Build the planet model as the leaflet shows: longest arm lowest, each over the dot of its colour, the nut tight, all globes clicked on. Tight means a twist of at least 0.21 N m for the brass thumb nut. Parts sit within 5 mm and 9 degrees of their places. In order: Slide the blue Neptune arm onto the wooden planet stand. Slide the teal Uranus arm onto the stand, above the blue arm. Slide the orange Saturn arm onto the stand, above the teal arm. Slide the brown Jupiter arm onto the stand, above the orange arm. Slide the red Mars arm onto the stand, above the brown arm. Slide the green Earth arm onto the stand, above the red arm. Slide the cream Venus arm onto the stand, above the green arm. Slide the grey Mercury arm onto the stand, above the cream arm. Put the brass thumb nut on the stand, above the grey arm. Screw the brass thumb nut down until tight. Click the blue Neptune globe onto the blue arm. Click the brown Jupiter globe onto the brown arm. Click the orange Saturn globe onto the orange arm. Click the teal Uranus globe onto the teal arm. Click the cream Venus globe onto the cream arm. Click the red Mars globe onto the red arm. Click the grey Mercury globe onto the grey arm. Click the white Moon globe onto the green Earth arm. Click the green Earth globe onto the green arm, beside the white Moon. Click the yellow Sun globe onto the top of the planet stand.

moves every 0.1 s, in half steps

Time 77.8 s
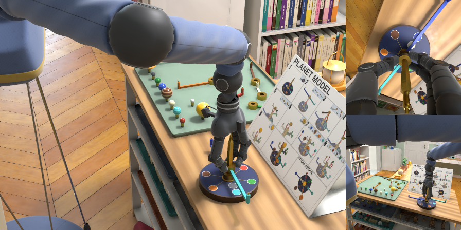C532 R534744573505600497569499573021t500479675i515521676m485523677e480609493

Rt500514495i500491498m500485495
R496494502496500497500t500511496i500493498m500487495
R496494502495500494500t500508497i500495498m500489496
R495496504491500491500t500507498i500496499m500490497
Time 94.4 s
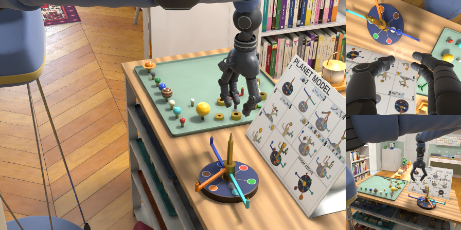C532 R543714604497600499448500585042t500468676i515532678m485531678e498591519

R524514608502456499500
R524516608502456499500e551502595
R526516608501456497500e547498600
R525514606501456497500
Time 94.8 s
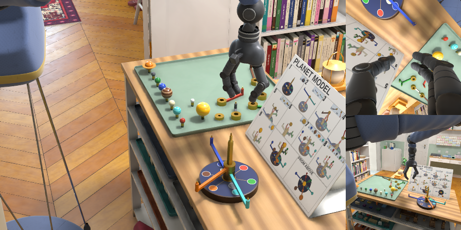C532 R550719630498600498420500560042t500468676i515532678m485531678e510590541

R524514604502458499500
R525512606502458499500
R525514606501456497500e530510601
R526514608501456497500e525506606
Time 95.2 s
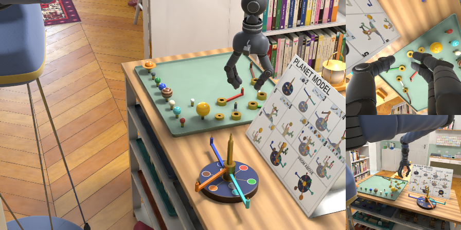C532 R555723653499600498405499531042t500468676i515532678m485531678e517592564

R524514608502456499500e521508606
R524514608502456499500e516512606
R525514606503458496500e512514606
R525514606503458496500e507514610
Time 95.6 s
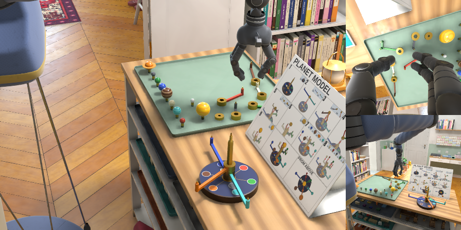C532 R561727677499600499400499498042t500468676i515532678m485531678e520593588

R525516606502456499500e502514613
R525518606502456499500
R526520608501458497500
R523526602501460497500
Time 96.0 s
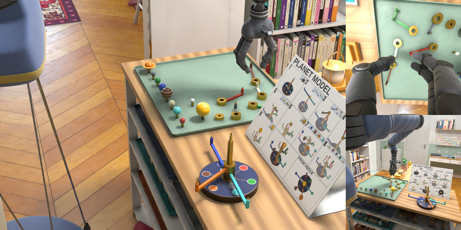C532 R567731700499600499406499466042t500468676i515532678m485531678e519596613

R522538594501466497500
R520546582501474497500
R512546556501486497500
R504540527501494497500
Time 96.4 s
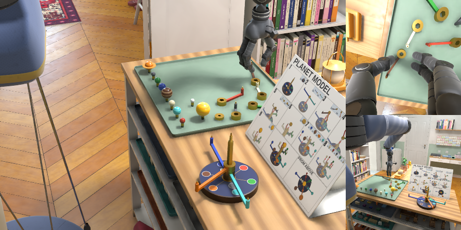C532 R571741717499600499415499448042t500468676i515532678m485531678e516605634

R501522506
hold
hold
hold
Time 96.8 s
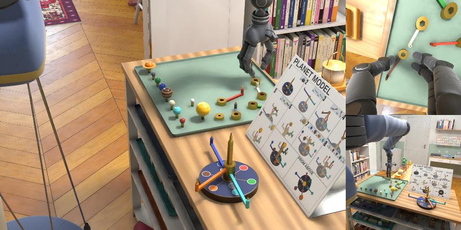C532 R571744718500600500415500447042t500468676i515532678m485531678e516608635

R496514502
R497532504500502500500
R496544502
R498546501e500558504
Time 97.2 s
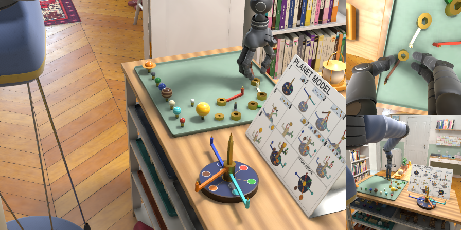C532 R571750718499600500415499448042t500468676i515532678m485531678e516613637

R497536499e502556504
R496524500e497536508
R498504501e495514509
R494504501e495514509
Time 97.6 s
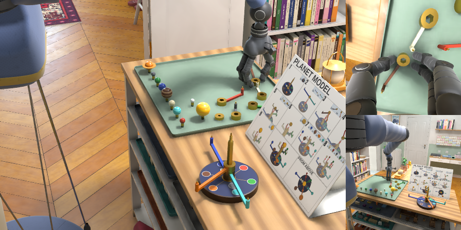C532 R570756718499600500415499448041t500468676i515532678m485531678e516619636

Rm500501500
hold
hold
hold
Rt500507500i500492500m500492500
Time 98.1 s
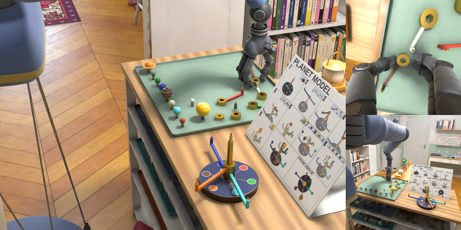C532 R571756718499600500415500448042t500468676i515532678m485531678e516619636

Rt500511500i500489500m500488500
Rt500511500i500489500m500488500
Rt500501500i500500499m500500499
Rt500507497i500496498m500496498
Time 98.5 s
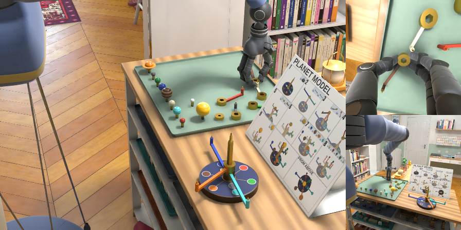C532 R571756718500600500415500448026t500475677i515523678m485523678e516619636

Rt500517492i500489495m500488494
Rt500523489i500483494m500482493
Rt500521491
R498494501t500522491i500482494m500480493
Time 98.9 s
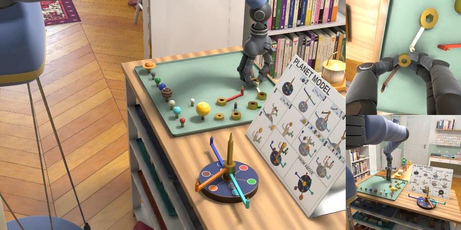C532 R571756718500600500415500448022t500478674i515522676m485523677e516619636

R498488501
R496478502
R496468502
R498466501
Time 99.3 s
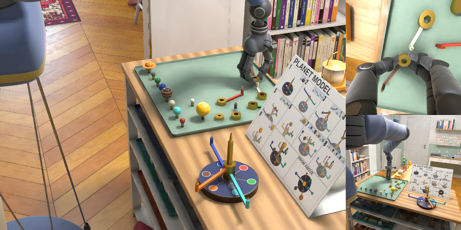C532 R571753718500600500415500448022t500478675i515521676m485522677e516616635

R498470501
R496478502
hold
hold
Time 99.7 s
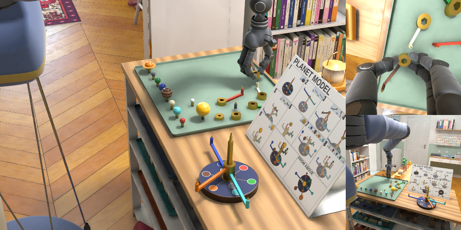C532 R571748718500600500415500448022t500478675i515521676m485522677e516614635

R498498501
hold
R497488499
R496472495
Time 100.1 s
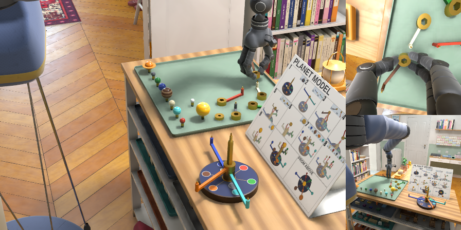C532 R571748718500600500415500448022t500478675i515521676m485522677e516613634

R490458476502498499500
R484452445500494500500
R478454419501486502500
R475460408501478502500
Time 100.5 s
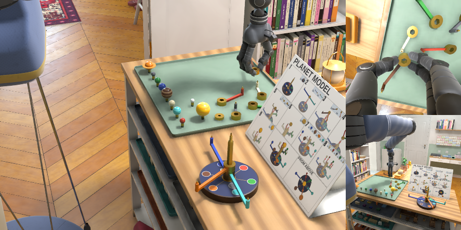C532 R568739708500600500418500443022t500478675i515521676m485522677e519604621

R471466400501474502500
R471470400499472503500e503456411
R471472400499472503500e499456420
R472474402499470503500
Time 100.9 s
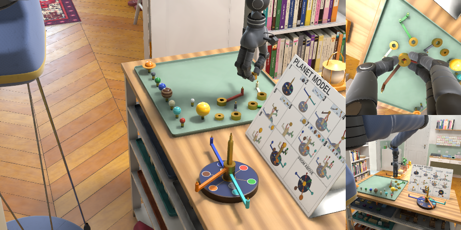C532 R563733686500600501431500428022t500478675i515521676m485522677e520593599

R471474400499470503500
R472476398499472503500e494492401
R471474400499472503500e491498400
R473476400499470503500
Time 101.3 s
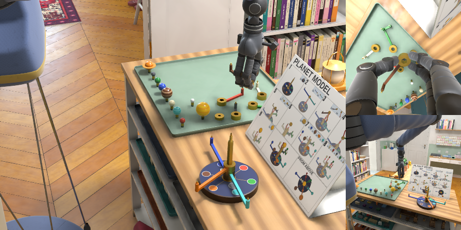C532 R557729664499600500448500414022t500478675i515521676m485522677e518587577

R472474402499470503500e482492409
R470474401497472504500e479506399
R472476402497472504500e476496409
R474474401498472501500
